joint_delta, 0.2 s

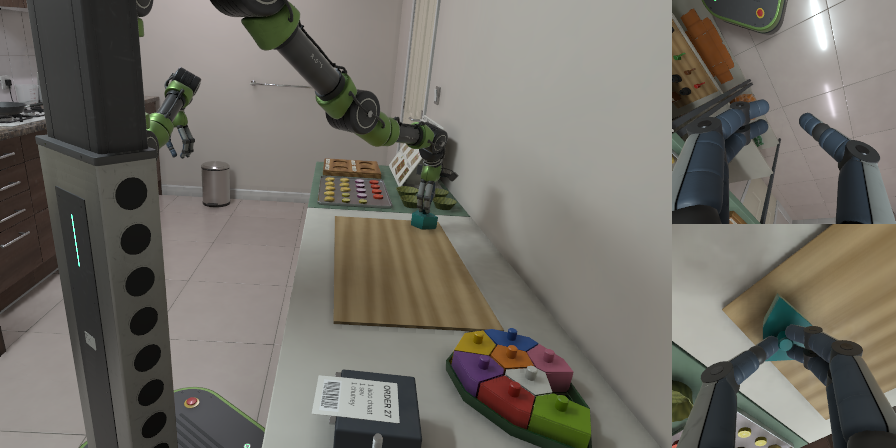R joints 10 45 36 14 -50 155, 747 -317 912, -10 -2 -99, -98 -17 10, 6, tips 0 -13 145, 12 10 146, -12 9 146. L joints 28 -6 128 -34 -107 -122, 348 414 1012, 2 -10 -99, -18 98 -10, 31, tips 0 25 146, 12 -24 146, -12 -24 146. Torso joints 725. Base. Camera -536 -914 1353, 75 56 -35, 61 -79 6

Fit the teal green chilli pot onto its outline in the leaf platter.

R500500501500499500494t500507497i500495498m500494498 L500500500500500500499t500501500i500500500m500500500
